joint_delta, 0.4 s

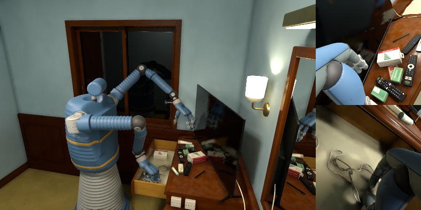R joints 97 -8 33 107 -128 -67 150, 525 -44 3, -2 -10 -99, 96 -28 1, 9, tips 30 49 176, 32 99 177, 11 70 120, -18 65 106. L joints 144 31 10 97 -16 -19 -33, 740 359 404, 0 0 -100, -88 47 0, 154, tips 26 17 196, 37 -167 198, 7 -168 200, -22 -169 194. Torso joints 243. Camera 879 -1448 1195, -20 93 -31, 98 21 1

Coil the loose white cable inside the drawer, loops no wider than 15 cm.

R501505502504500500498502t500500500i499504503m500500500r500500501 L503499500499501495501500t500500500 T496
